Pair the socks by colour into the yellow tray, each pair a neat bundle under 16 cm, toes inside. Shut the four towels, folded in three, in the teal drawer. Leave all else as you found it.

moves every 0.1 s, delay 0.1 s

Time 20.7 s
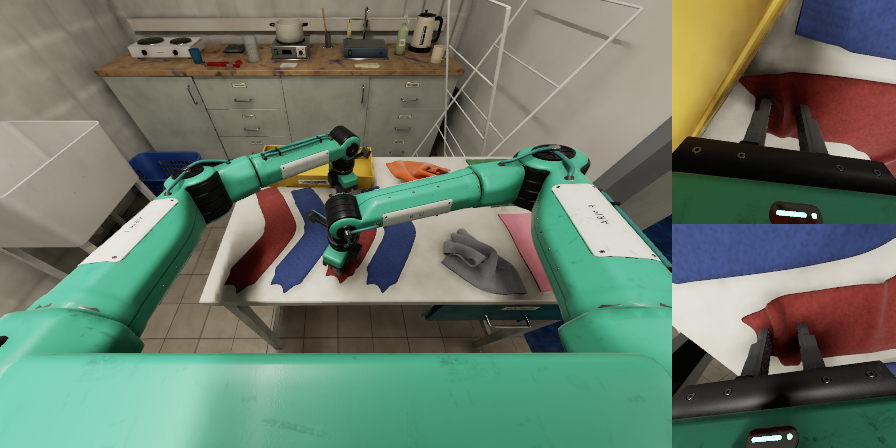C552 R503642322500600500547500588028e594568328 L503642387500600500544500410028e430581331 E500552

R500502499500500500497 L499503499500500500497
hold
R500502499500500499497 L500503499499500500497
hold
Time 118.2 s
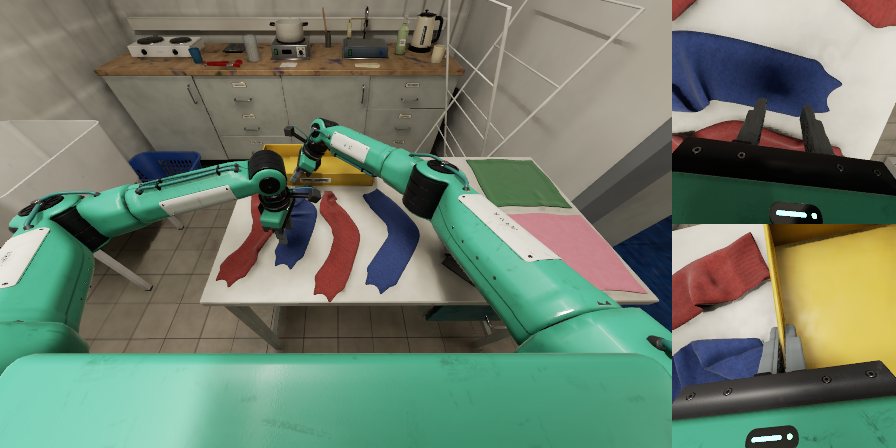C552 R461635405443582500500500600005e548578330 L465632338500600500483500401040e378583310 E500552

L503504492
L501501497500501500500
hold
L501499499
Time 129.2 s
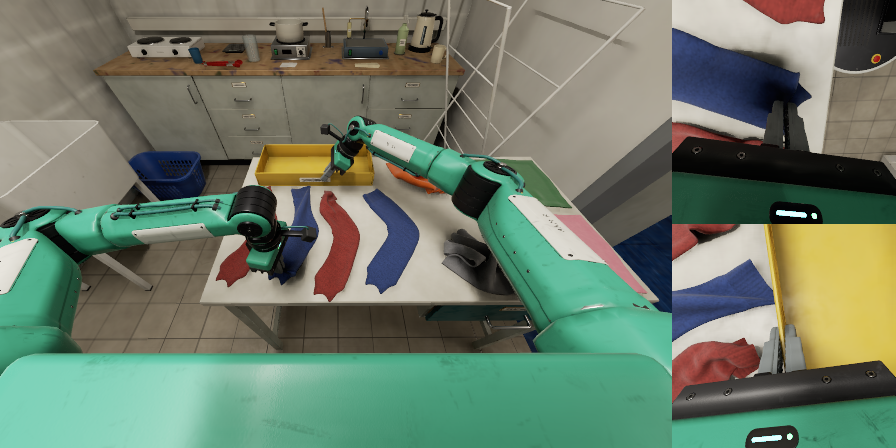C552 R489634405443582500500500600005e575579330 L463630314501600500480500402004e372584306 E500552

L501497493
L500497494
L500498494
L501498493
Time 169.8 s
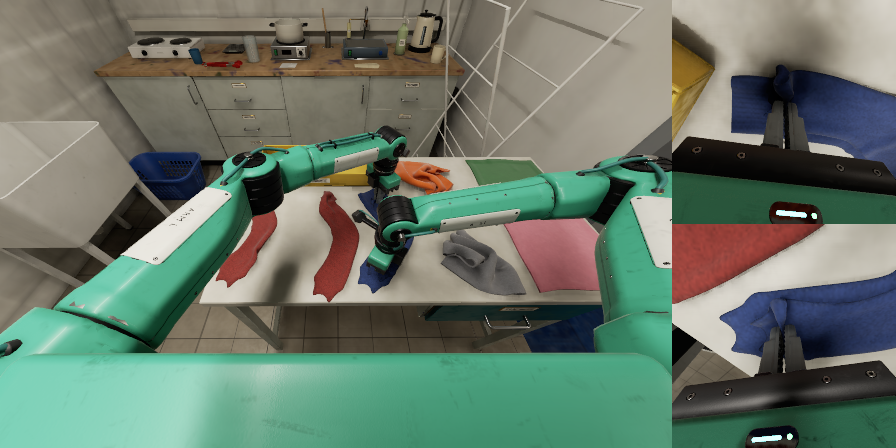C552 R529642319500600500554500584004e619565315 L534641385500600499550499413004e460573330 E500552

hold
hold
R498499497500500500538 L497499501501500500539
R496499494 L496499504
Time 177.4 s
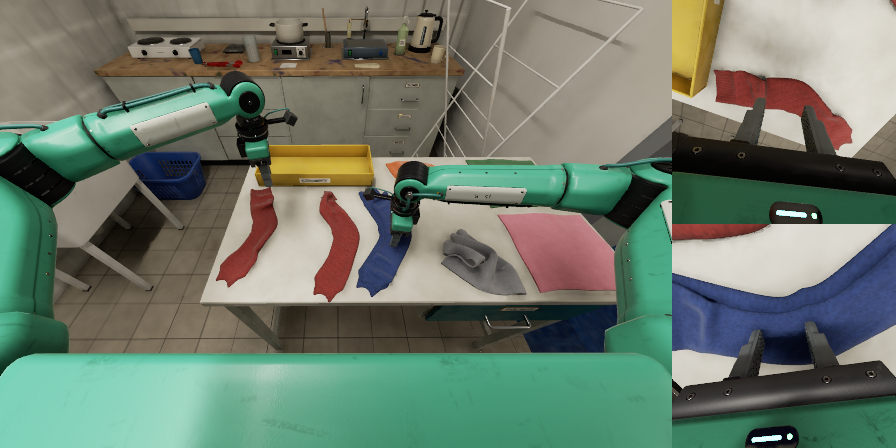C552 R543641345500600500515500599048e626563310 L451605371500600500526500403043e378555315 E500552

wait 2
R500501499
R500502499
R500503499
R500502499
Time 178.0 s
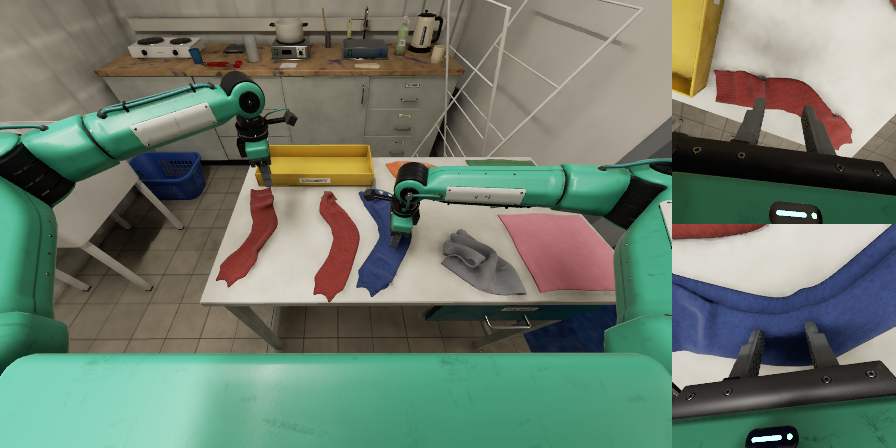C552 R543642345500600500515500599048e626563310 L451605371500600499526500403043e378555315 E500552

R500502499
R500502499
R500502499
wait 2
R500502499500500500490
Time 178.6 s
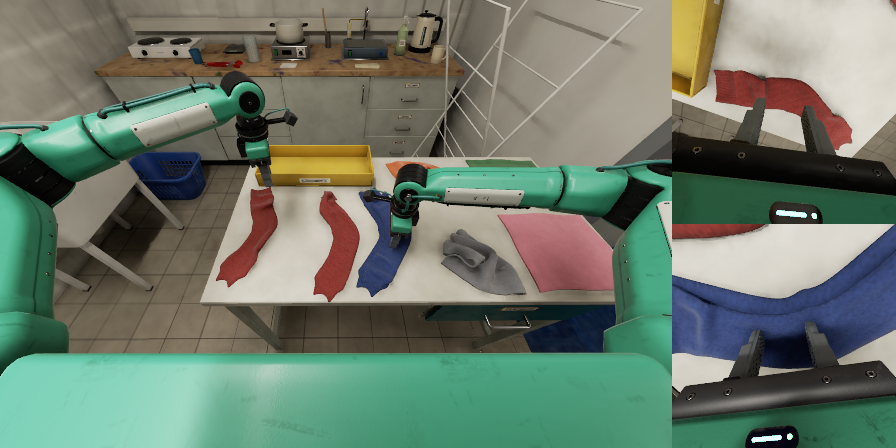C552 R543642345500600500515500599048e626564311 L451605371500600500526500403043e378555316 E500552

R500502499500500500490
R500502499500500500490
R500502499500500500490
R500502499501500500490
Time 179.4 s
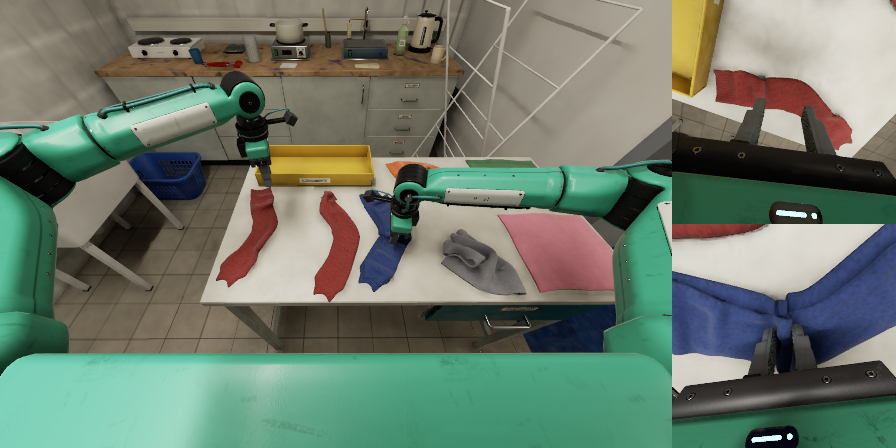C552 R543642345500600500515500599012e626564311 L451605371500600500526500403043e378555316 E500552

R500503499500500500494
R500502499500500500495
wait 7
R501503499
hold
hold
hold
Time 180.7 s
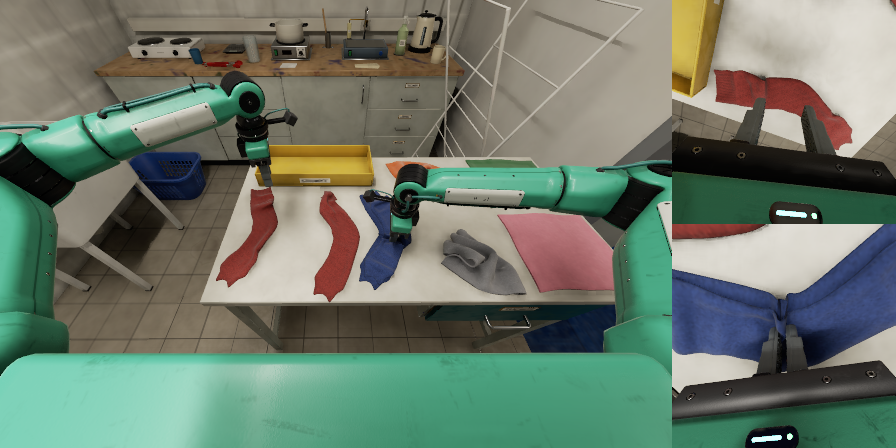C552 R543642345500600500515500599007e626564310 L451605371500600500526500403043e378555316 E500552

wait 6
R500497500
R500491502
R499482504
R499475505
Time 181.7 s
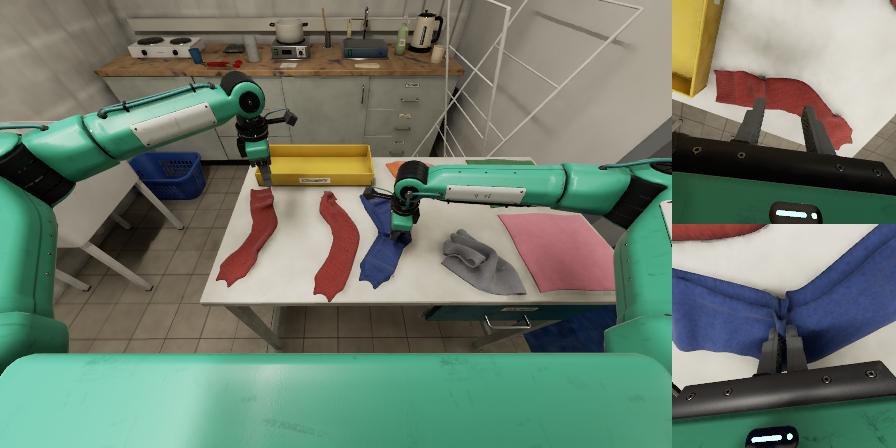C552 R543638346500600500515500599007e626562310 L451605371500600499526499403043e378555315 E500552

R498474506
R499475507
R499476509500500498500 L500499499
R499477512499500496500
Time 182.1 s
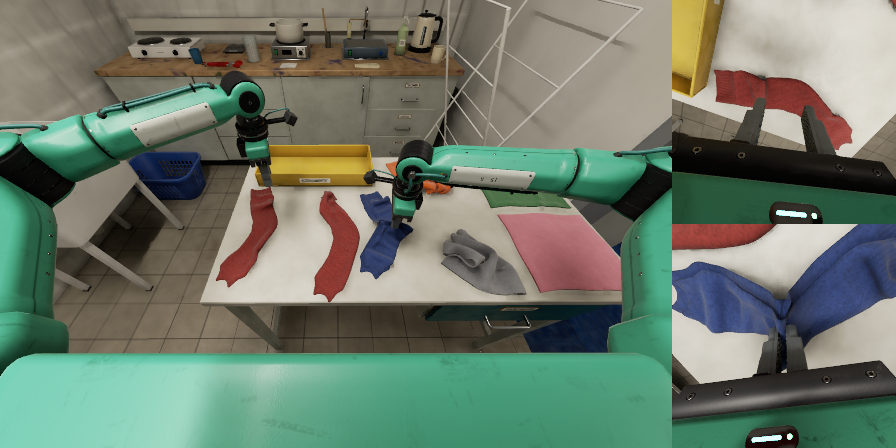C552 R542627350501600500515500599007e625557311 L451605371500600500526500403043e378555315 E500552

R498478514499500495500
R498479515499500494500
R499479515499500494500
R499479515500500494500
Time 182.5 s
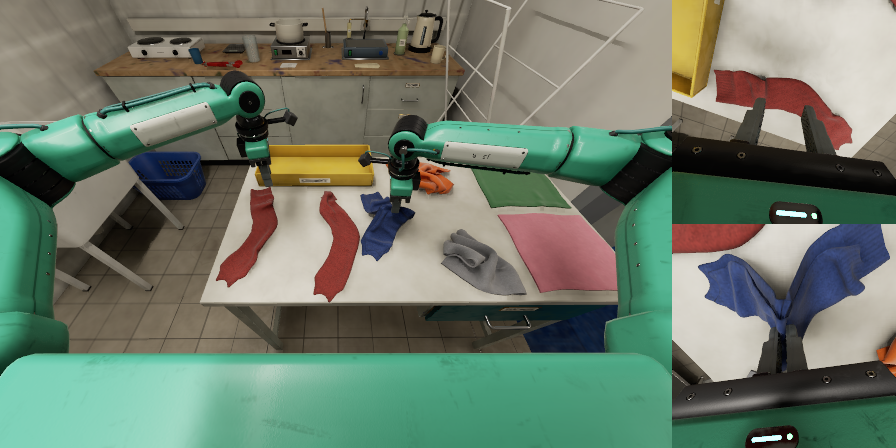C552 R542618357510599498515501599007e619552316 L451605371500600499526500403043e378555315 E500552

R499479514500500494500
R499478515500500495500
R499479516499500495500
R499480516499500495500e481487509
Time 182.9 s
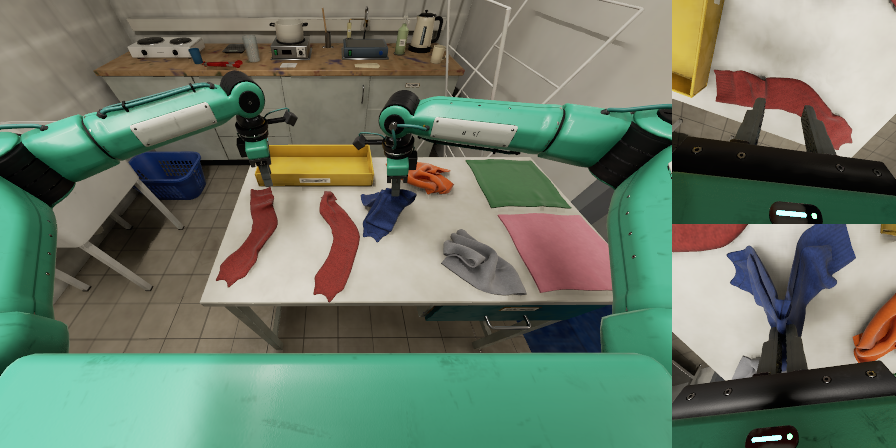C552 R541609364518598497515500599007e612546320 L451605371500600500526500403043e378555315 E500552

R498481516500498496500e482488508
R498480517500497497500e483489507
R498480517500497497500
R498482517501497497500
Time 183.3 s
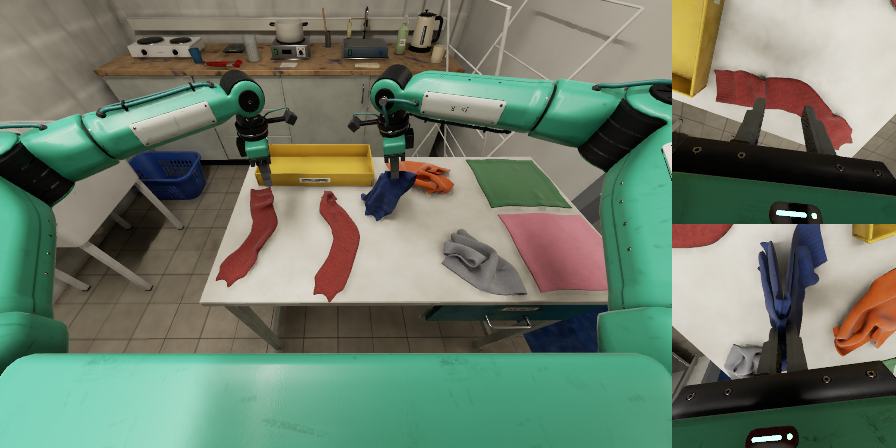C552 R540600372523597497512500599007e605540322 L451605371500600500526500403043e378555315 E500552

R498485513500497498500
R499489509500498499500
R500494504
hold
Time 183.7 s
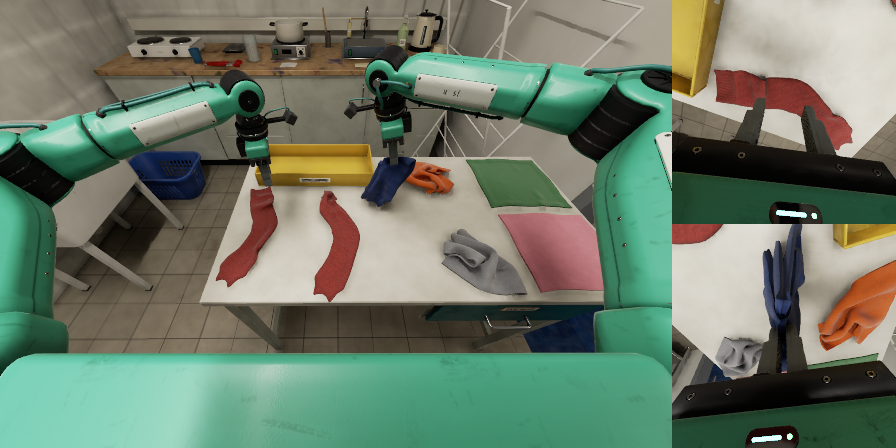C552 R540596377525597498509500600007e601538323 L451605371500600500526500403043e378555315 E500552

hold
hold
hold
hold
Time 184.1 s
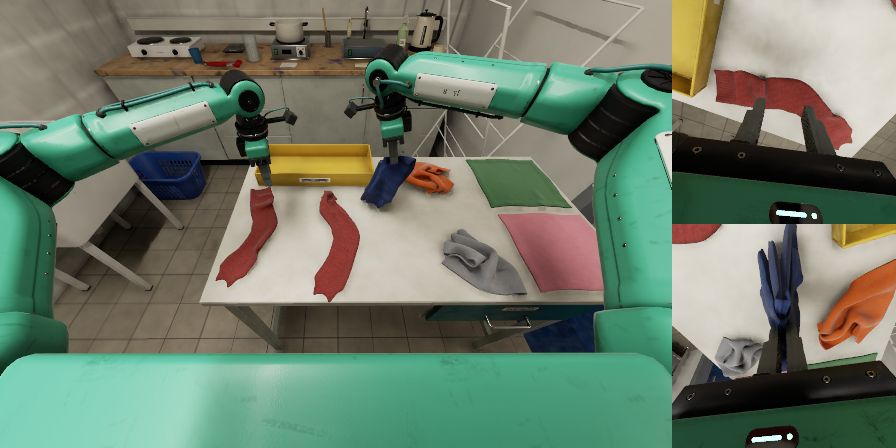C552 R540596377525597498509500600007e601538324 L451605371500600500526500403043e378555315 E500552

hold
hold
hold
hold
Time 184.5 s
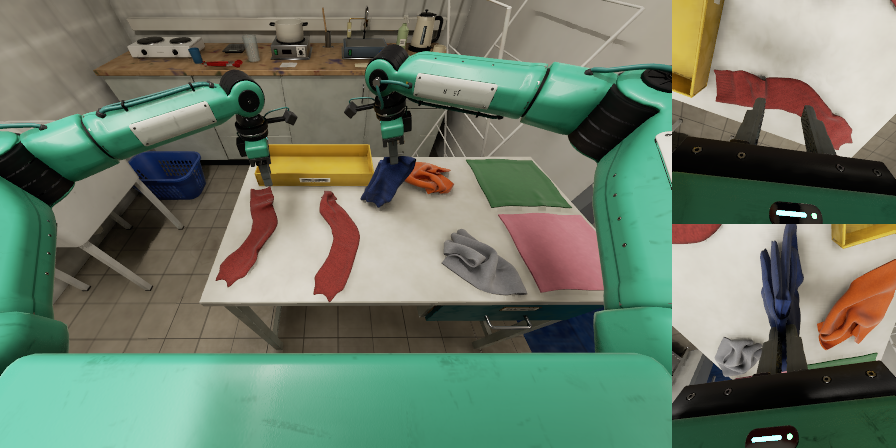C552 R540596377525597498509500600007e601538324 L451605371500600499526500403043e378555315 E500552

hold
hold
hold
hold
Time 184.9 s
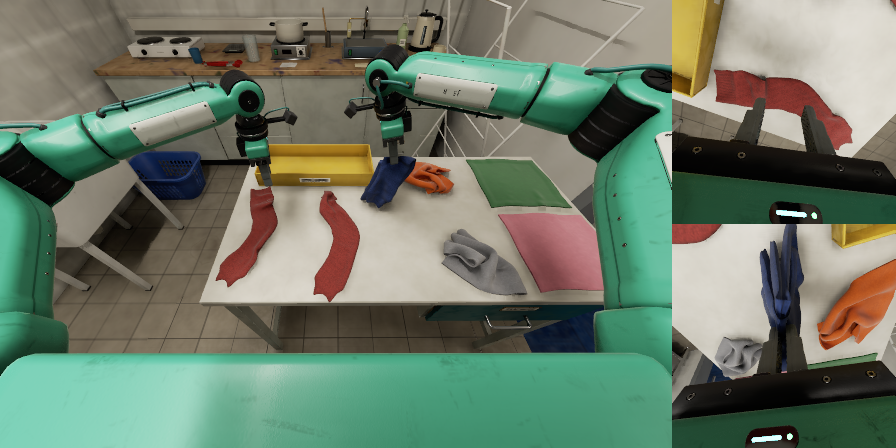C552 R540596377525597498509500600007e601538324 L451605371500600499526500403043e378555315 E500552

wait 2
R500502496
R500507493500501500500
R501511489501502499500
R501514486501502499500
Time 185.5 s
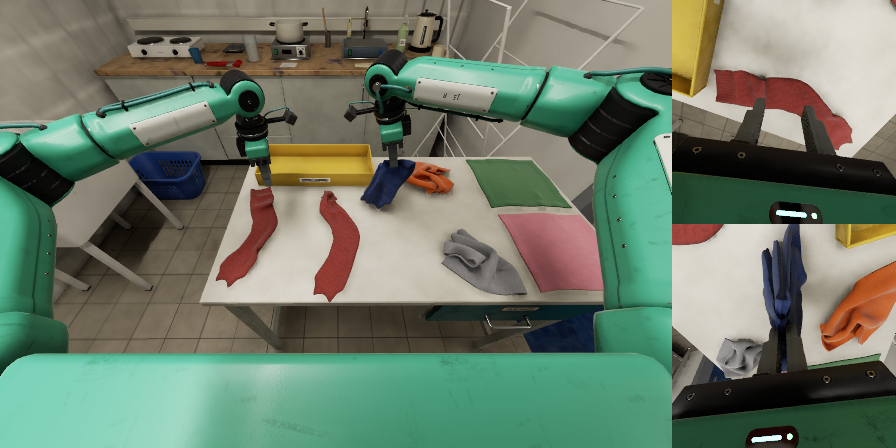C552 R540599375526597498510499599007e603539323 L451605371500600499526500403043e378555315 E500552

R500515485502502501500
R500514484503502502500
R500514483503501502500
R500514484504501503500
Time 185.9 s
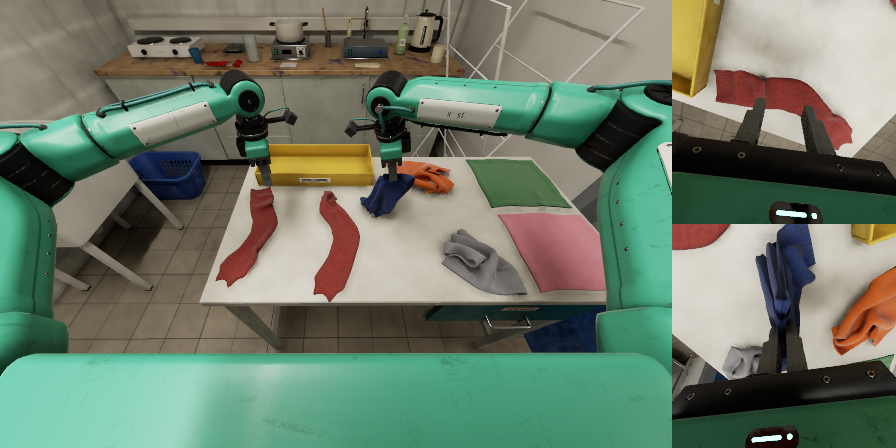C552 R540606368524597501513496599007e607542322 L451605371500600499526500403043e378555315 E500552

R500513484504501503500
R500513484503501502500
R500513484503501502500
R500513484504501503500
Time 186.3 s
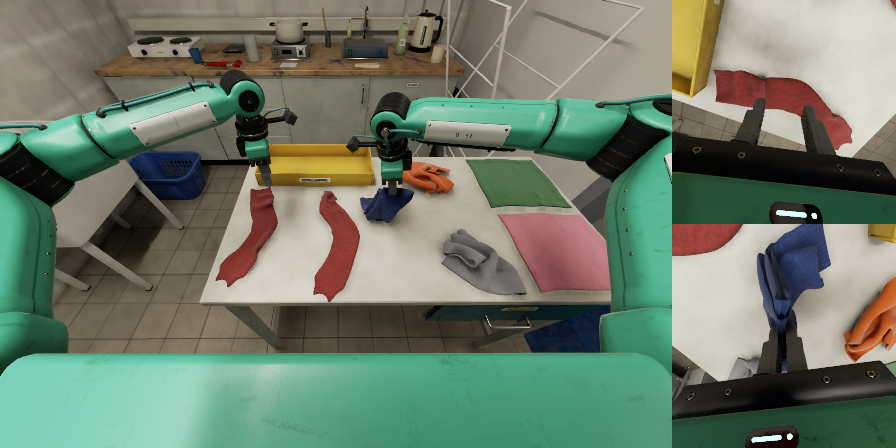C552 R540612361521598506514491599007e612545319 L451605371500600499526500403043e378555315 E500552

R500513484504501503500
R500514483504501502500
R500514483504501502500
R500513484504502503500
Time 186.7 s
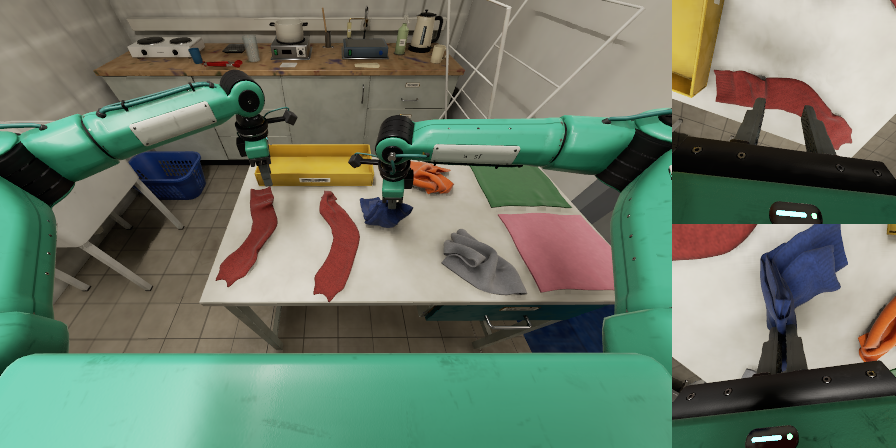C552 R539618354517598512516485598007e616549317 L451605371500600499526500403043e378555315 E500552

R500512484505502503500
R501512484507501502500
R501512484508501502500
R501512484507501502500e506505496
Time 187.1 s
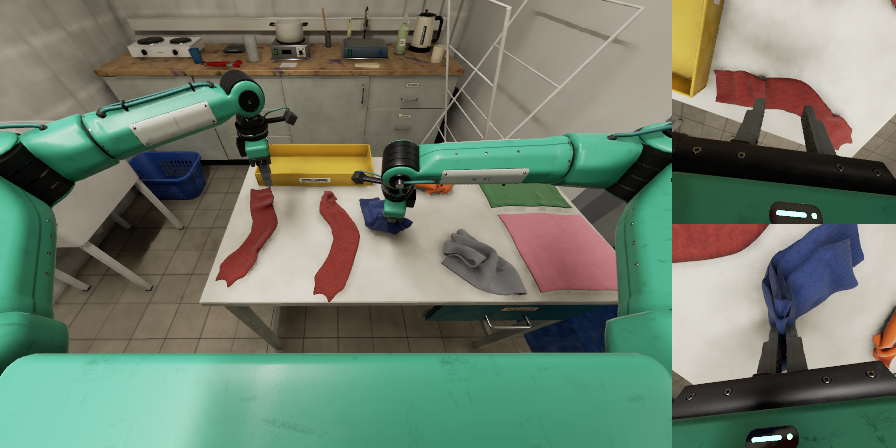C552 R539624347514597521519476595007e620552315 L451605371500600499526500403043e378555315 E500552

R501513484507501502500
R500512485508501502500
R501512484508501502500
R501512484507501502500
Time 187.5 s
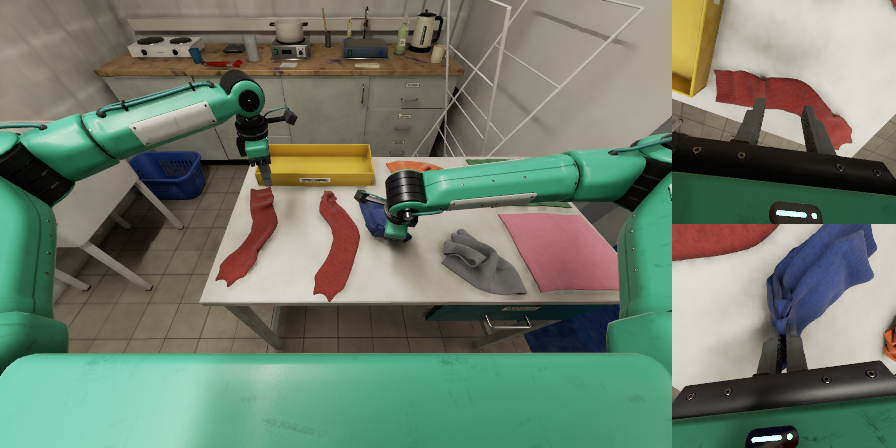C552 R540630341512594532521466592007e623556313 L451605371500600499526500403043e378555315 E500552

R501513484507501501500
R500512485508501501500
R500512484508501500500
R501512485507500498500
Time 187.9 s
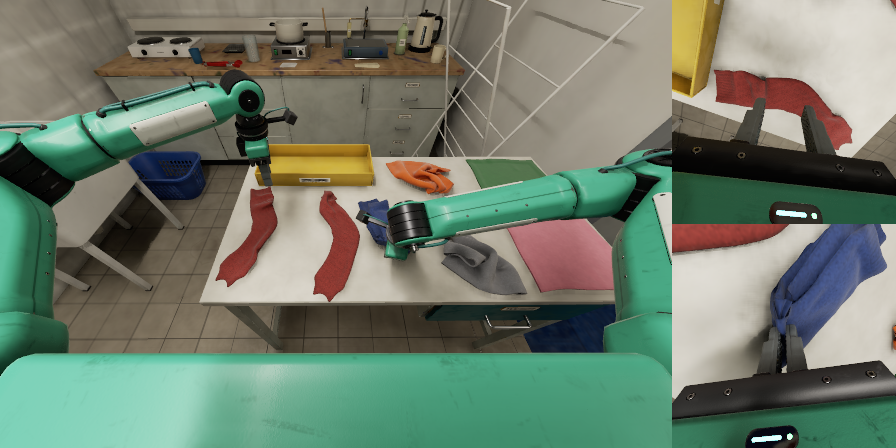C552 R540636334511590543523456587007e623562313 L451605371500600499526500403043e378555315 E500552

R500510488506500498500
R499506491504500499500
R500503495
R500500497501500500500
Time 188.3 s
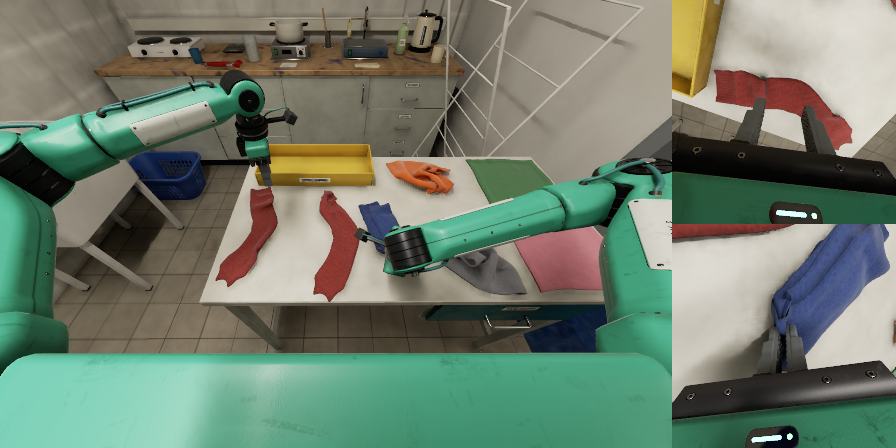C552 R540639331513587548522450584007e621565314 L451605371500600499526500403043e378555315 E500552

hold
R500499499
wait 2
R501500500
hold
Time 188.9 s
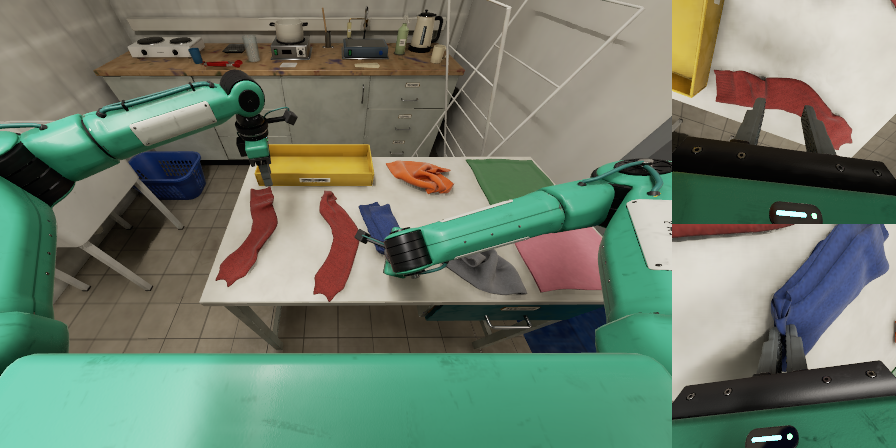C552 R540639330513587548522450584007e621565314 L451605371500600499526500403043e378555316 E500552

hold
hold
R500500499500500500520
R500499499
hold
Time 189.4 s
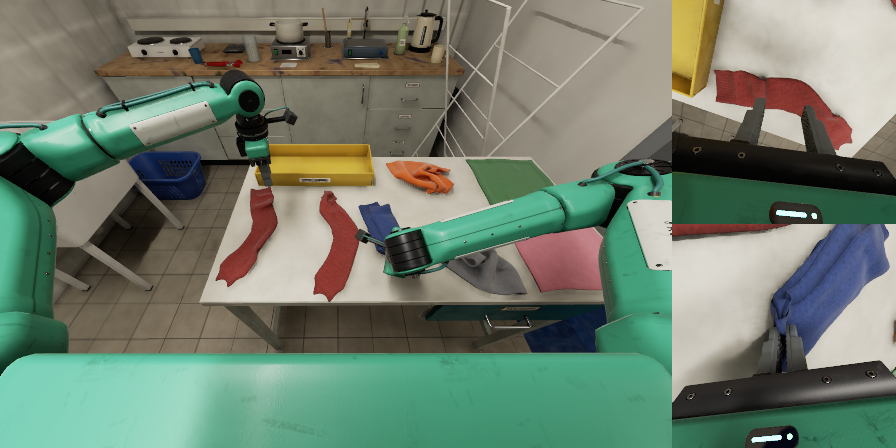C552 R540639331513587548522450584021e621565314 L451605371500600499526500403043e378555316 E500552

hold
R500499498
R499499498
R499499498
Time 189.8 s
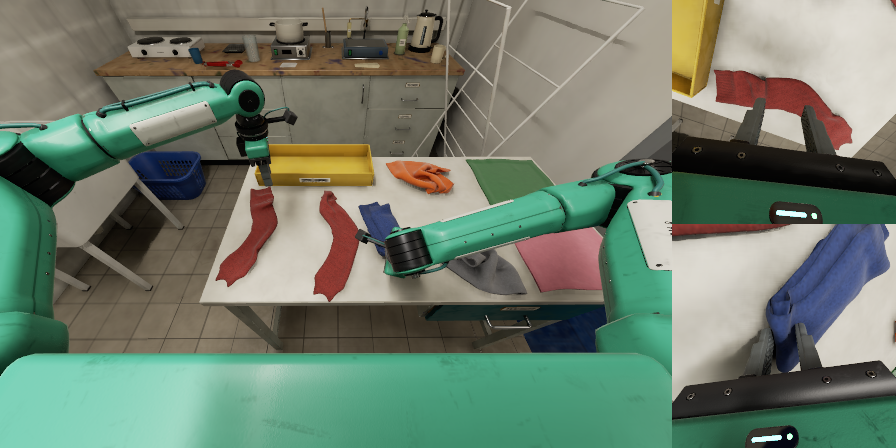C552 R540639330513587548522450584026e621565314 L451605371500600500526500403043e378555316 E500552

R500498497
R499496495
R498494492e497495503
R498493490
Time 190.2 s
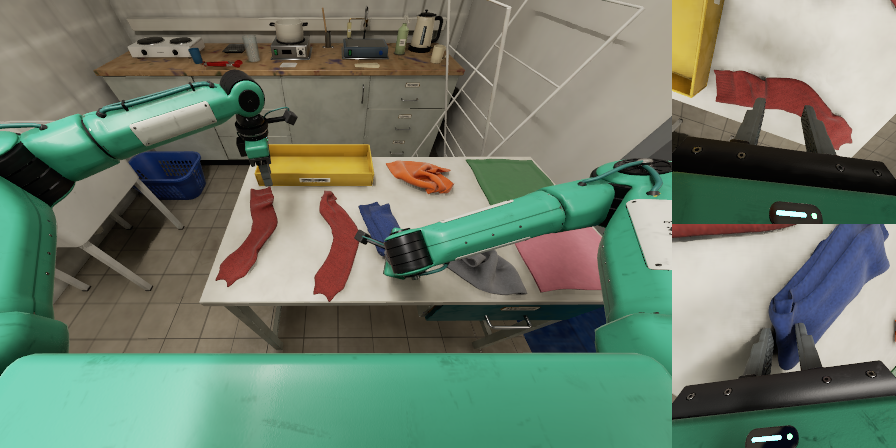C552 R539638328513587548522450584026e620565314 L451605371500600499526500403043e378555315 E500552

R498491489
R497487489498500501500
R496482489494501502500
R496478488491503503500
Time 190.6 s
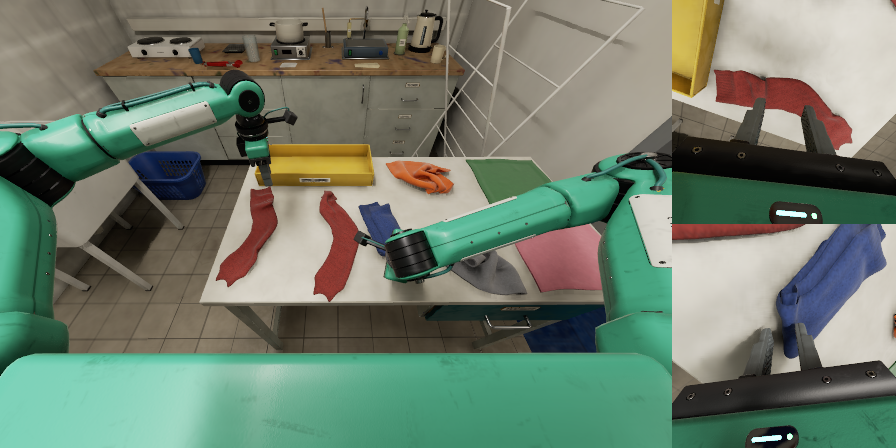C552 R538632324512589545523454586026e620562315 L451605371500600499526500403043e378555316 E500552

R496476488489503503500
R497478490490502503500
R498483493493502503500
R498489495496501502500
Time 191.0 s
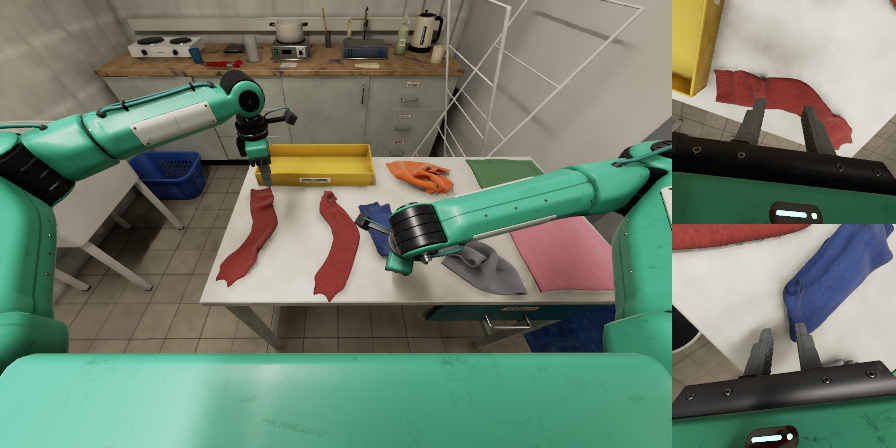C552 R537623320509595531529467590026e623557313 L451605371500600499526500403043e378555316 E500552

R499495497
hold
hold
R490500499499500500518 L498501501
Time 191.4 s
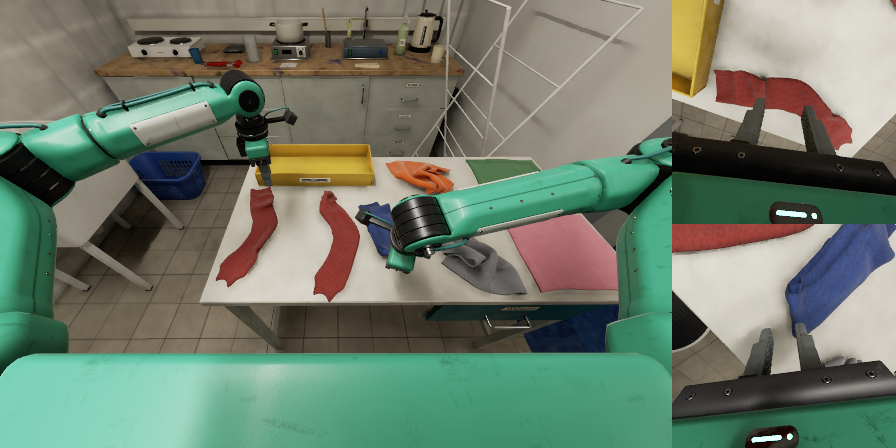C552 R536622319508595530529469591026e623556313 L451605371500600499526500403043e378555316 E500552

R478499499497501501500e478500516 L496503503
R466499500496501501500e466500522 L492505506500501499500
R457499500496500501500e458502525 L490507508
R452499499496500502500e454503524 L490508509501501500500
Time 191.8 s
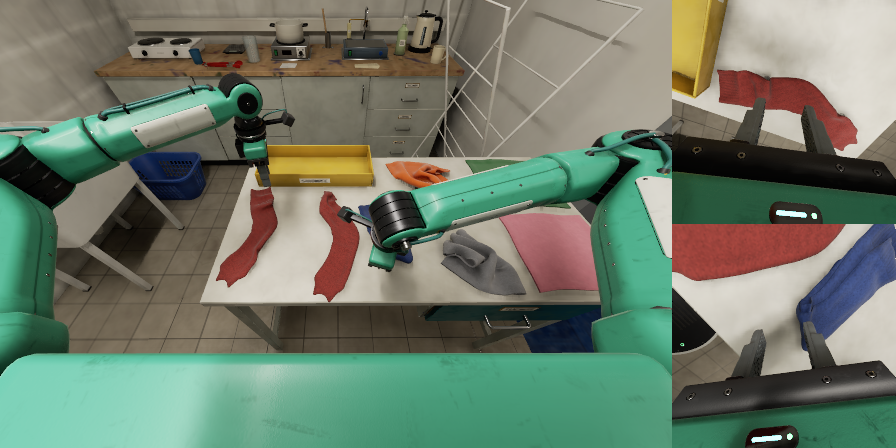C552 R522622320507597525530474592044e608557322 L448608374501600499525499403043e377556315 E500552

R453499499495501502500 L491507509501502500500
R454498500495501502500 L492506508
R454498500495500502500 L492506508500501500500
R454499499495500502500 L491507509500502500500
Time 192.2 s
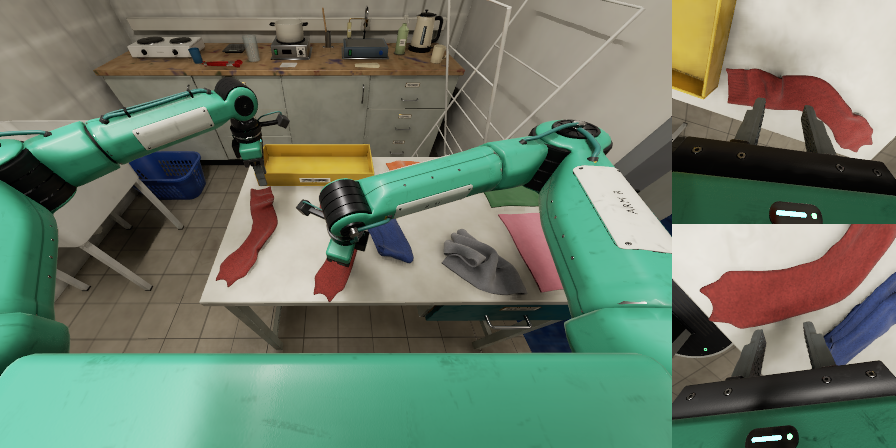C552 R501622320505598517532482593044e588558330 L444611378501600500523499403043e377558315 E500552

R454499499496501502500 L491507509
R454499500496501502500 L492507508501501500500
R454498500495500502500 L492507508501501501500
R455498499495500502500 L491507508
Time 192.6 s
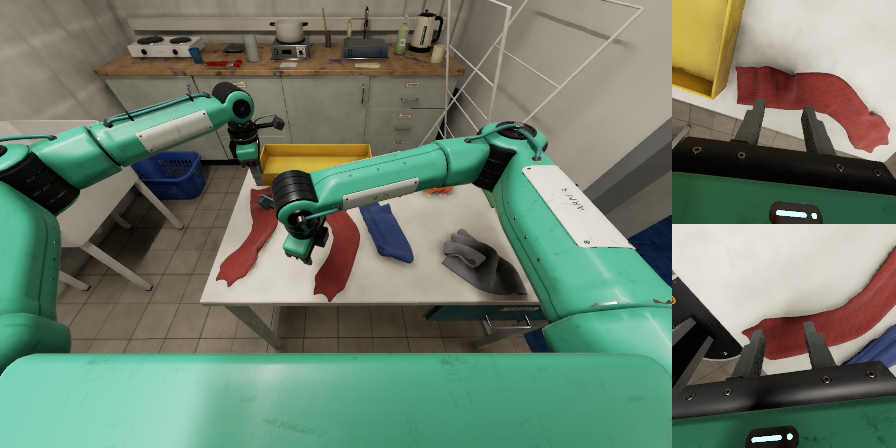C552 R480621321503600509533490594044e569561333 L440615383500600500521500402043e377559315 E500552

R455499499496501502500 L492507509500502500500
R455499500496501502500 L492507509
R455500500496500502500 L493507508501501500500
R459502499497500502500 L494509507501501500500
